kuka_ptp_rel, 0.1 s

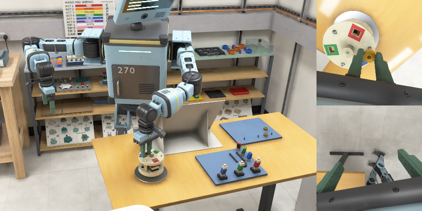R joints 99 92 -91 129 -94 86 91, 304 -431 225, 0 -1 -100, -81 -58 1, 110. L joints 93 13 -92 59 -95 81 92, 579 94 146, 0 -1 -100, 71 -71 0, 24. Torso joints 496. Base. Camera 1931 187 1074, -89 -3 -45, -4 100 2

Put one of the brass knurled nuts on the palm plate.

L: PTP_REL {A1 -0.18, A2 -0.17, A3 -0.05, A4 -0.52, A5 -0.05, A6 -0.19, A7 -0.33}
L: GRIP(15.0)
